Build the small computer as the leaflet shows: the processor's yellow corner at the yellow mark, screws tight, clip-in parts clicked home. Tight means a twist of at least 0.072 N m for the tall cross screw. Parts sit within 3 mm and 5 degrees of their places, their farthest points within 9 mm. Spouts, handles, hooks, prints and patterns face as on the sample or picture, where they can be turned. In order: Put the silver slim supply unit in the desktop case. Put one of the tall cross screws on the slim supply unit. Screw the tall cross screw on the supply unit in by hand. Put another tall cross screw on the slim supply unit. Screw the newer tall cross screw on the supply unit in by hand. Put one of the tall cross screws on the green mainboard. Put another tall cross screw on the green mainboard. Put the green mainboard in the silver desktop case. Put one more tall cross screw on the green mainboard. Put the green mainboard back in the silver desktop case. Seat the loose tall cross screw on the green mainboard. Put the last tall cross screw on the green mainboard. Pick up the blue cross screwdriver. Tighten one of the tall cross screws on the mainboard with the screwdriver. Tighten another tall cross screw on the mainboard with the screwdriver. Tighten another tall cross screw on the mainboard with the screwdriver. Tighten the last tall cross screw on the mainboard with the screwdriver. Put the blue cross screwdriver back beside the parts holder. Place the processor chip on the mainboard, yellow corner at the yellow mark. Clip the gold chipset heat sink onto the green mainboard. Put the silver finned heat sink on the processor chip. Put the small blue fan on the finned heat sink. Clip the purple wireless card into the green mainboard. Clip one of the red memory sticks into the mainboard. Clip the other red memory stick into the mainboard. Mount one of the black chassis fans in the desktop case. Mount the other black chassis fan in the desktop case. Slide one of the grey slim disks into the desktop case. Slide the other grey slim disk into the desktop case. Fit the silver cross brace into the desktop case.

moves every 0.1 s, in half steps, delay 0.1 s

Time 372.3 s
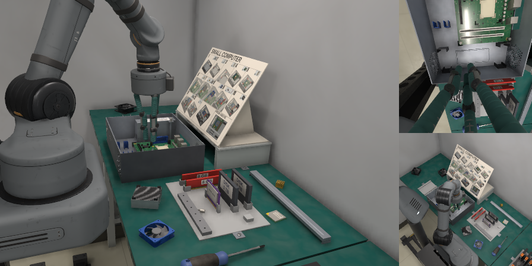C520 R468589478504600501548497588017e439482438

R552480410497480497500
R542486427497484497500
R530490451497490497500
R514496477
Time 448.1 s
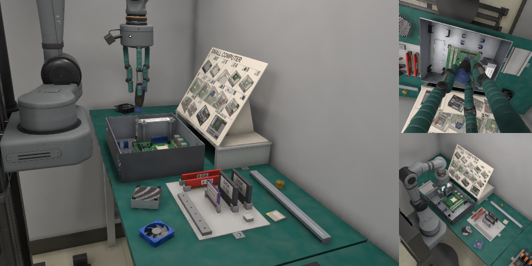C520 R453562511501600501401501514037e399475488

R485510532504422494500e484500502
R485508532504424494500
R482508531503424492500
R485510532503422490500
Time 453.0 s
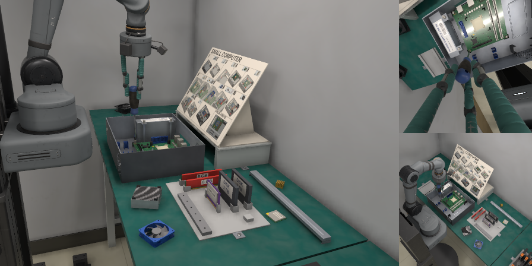C520 R447569527494599512565513426037e402477492

R501490502500452500500
R503496503500410500500
R505500507500388500500
R502500506500384500500
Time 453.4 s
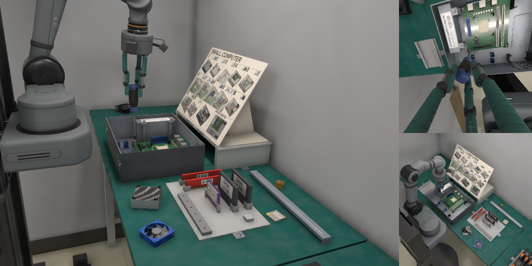C520 R447568527490599509587513452037e405477493

R500500504502384499500
R498500505502386499500
R498500505502386499500
R498500505502384499500
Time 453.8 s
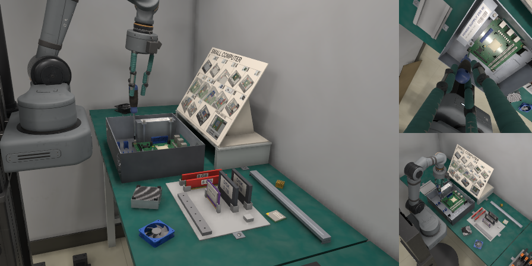C520 R447568528486599499593513533037e411478498

R495500504500384500500
R495500504500384500500
R494500502502384499500e480500504
R494500500502384499500
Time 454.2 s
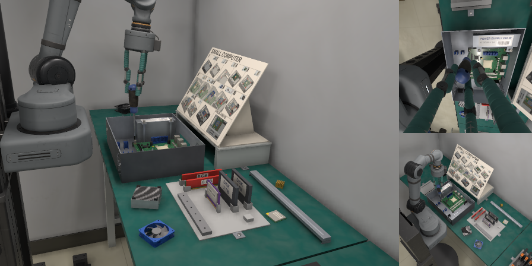C520 R446568529492599489535514593037e410478500

R491498499500386500500
R496498500500386500500
R497500499500384500500
R496500495500384500500
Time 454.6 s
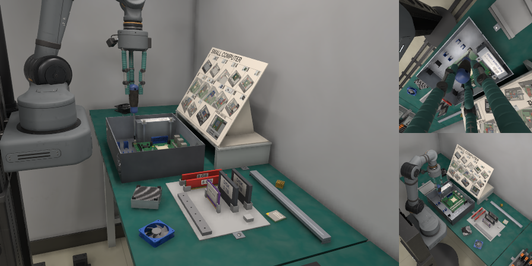C520 R445568529503599487453513588037e405477498

R496498495500384500500
R496498495500386500500
R499498496500386500500
R500498494500384500500e476500473
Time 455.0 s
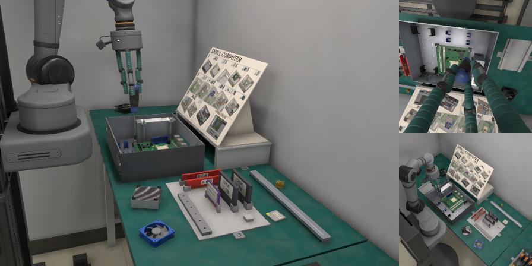C520 R444568528512599494403513522037e399475492

R501498493500384500500
R500500496499392498500
R503500497499432498500
R502500499498474501500
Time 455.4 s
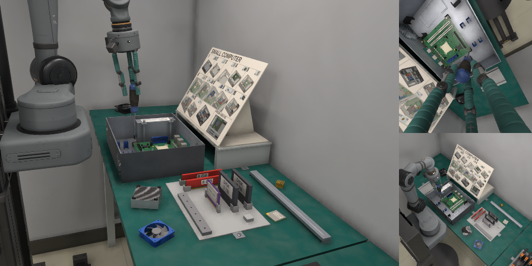C520 R444568527513599505419513443037e395475486

hold
hold
hold
hold
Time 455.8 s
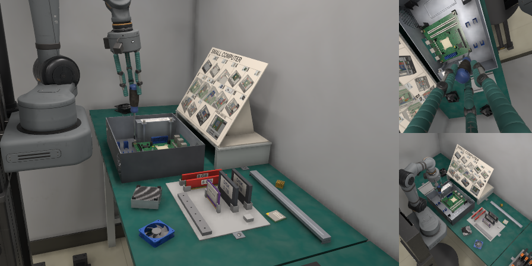C520 R445568527512599505426512434037e395475486

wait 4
R503500501
R504504500
R504508500
R500512500500508500500
R498508501500546500500
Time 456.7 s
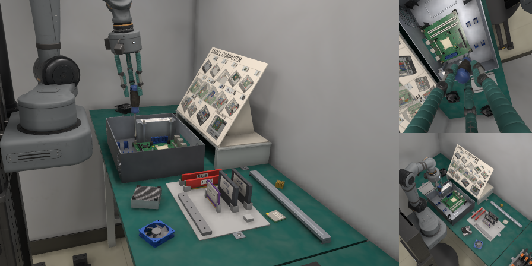C520 R445569527512599506426512434037e396475486

R499504503500588500500
R498504505498608501500
R500504504498612501500
R501504504500612500500
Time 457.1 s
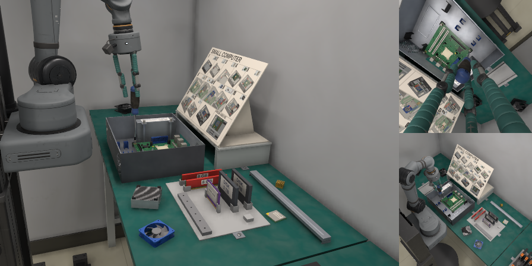C520 R445569528513599498403513481037e397475490

R501504504500612500500
R503506503500614500500
R503506503500614500500
R504506500502612499500
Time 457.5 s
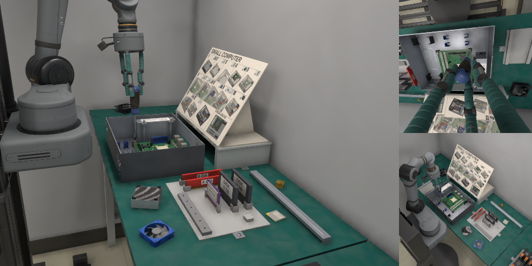C520 R445569529508599488420513558037e403476496

R506506500502612499500
R506506500500614500500
R506506500500614500500e520510511
R506506500500612500500
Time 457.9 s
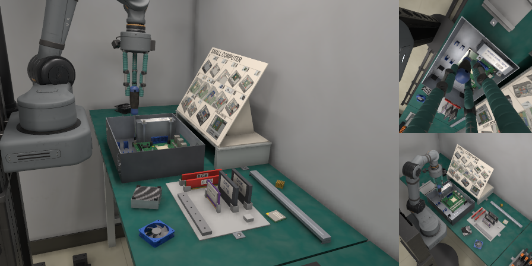C520 R446569529497599486489513598037e409478501

R506506498501612497500
R505506496500612500500
R507506495500608500500
R503506497499584498500
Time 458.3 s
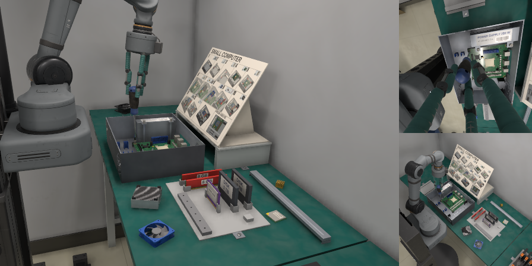C520 R447569529488599492564514575037e412479501

R501506497499556498500
R502506499499540498500
R502506499499536498500
R502504499499538498500
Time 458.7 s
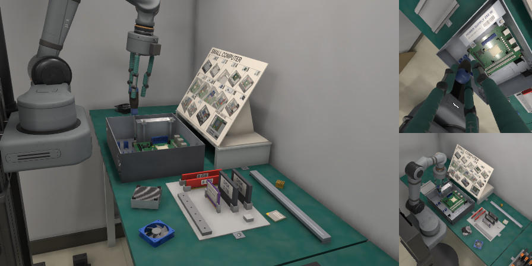C520 R447569528486599499592514537037e412478498

R501504497499542498500
R503504497500568500500
R502504495500596500500
R500504496499610498500
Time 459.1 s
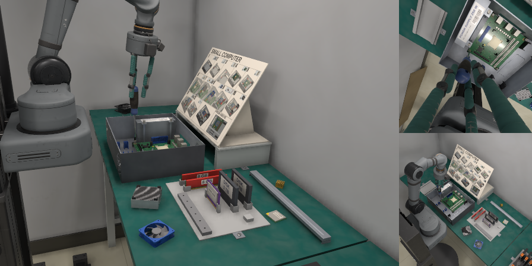C520 R448569528486599504599514502036e410478497

R499504496497604499500
R499504498498566501500
R502504499500526500500
hold
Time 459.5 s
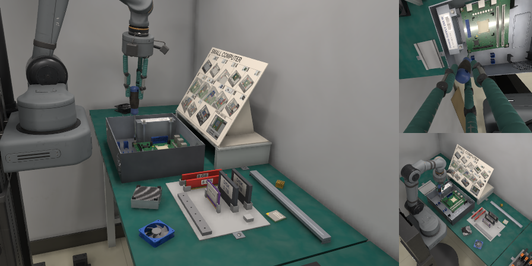C520 R447569527491599511578513439036e405477493

hold
hold
R500496500
R501490502499492498500
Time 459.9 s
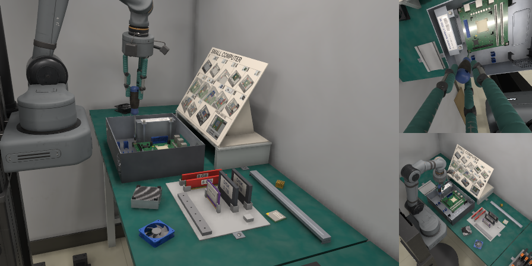C520 R447569527491599511577514438036e405477493

R501490504499452498500
R501496504502410499500
R502500506500388500500
R502500506502384499500e523510521
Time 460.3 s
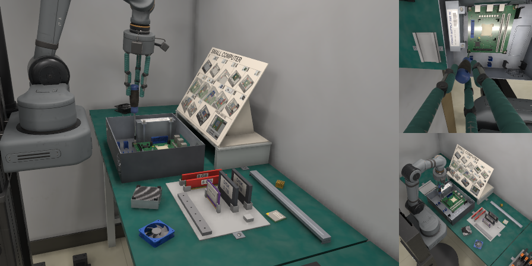C520 R447568527489599508594513467036e407477494

R498500505502384499500
R495500504502386499500
R498500505502386499500
R498502505500384500500
